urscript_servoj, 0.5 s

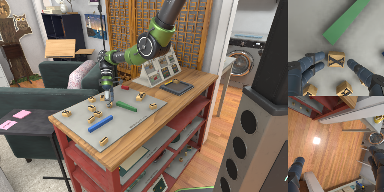R joints 18 -17 125 0 -110 0, 411 -329 201, 59 -19 -78, 75 -24 62, 126, tips 0 -75 146, 12 74 147, -12 74 147. L joints 43 22 55 -28 -106 -44, 373 558 41, -2 0 -100, -100 2 2, 45, tips 0 31 146, 12 -31 147, -12 -31 147. Torso joints 815. Base. Camera -462 428 527, 87 -7 -48, -8 -100 0
servoj([0.3201, -0.2944, 2.1887, 0.0004, -1.9218, -0.0050]) # right
rq_move(0) # right
set_thumb([0.000, -0.075, 0.146]) # right
set_index([0.012, 0.074, 0.147]) # right
set_middle([-0.012, 0.074, 0.147]) # right
servoj([0.7421, 0.3754, 0.9558, -0.4877, -1.8561, -0.7746]) # left
rq_move(164) # left
set_thumb([0.000, 0.031, 0.146]) # left
set_index([0.012, -0.031, 0.147]) # left
set_middle([-0.012, -0.031, 0.147]) # left
set_torso([0.815])
set_base([0.000, 0.000, 0.0000])

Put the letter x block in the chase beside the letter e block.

servoj([0.7417, 0.3844, 0.9240, -0.4846, -1.8347, -0.7632]) # left
rq_move(219) # left
set_thumb([0.000, 0.016, 0.142]) # left
set_index([0.012, -0.019, 0.145]) # left
set_middle([-0.012, -0.019, 0.145]) # left
set_base([0.000, 0.000, 0.0001])
